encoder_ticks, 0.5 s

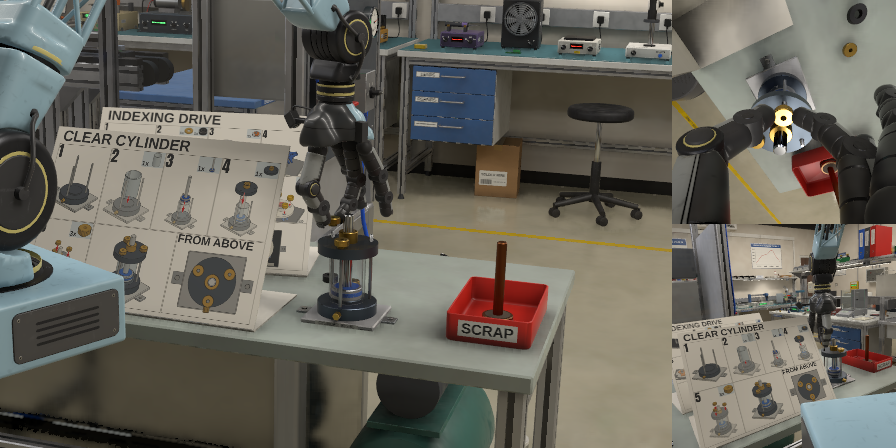R joints -11 29 -9 104 6 47 0, 703 38 167, -1 0 -100, 100 -3 0, 16, tips 0 -21 176, 30 98 176, 0 18 178, -30 95 176. Torso joints 475. Camera -582 -1121 602, 72 65 -26, 67 -74 2
1928,2383,1943,3235,2118,2583,2048,16,0,-21,176,30,98,176,0,18,178,-30,95,176,475

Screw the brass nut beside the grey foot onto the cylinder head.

1929,2386,1944,3240,2119,2569,2045,1,0,-8,170,30,97,176,0,-3,169,-30,95,177,475
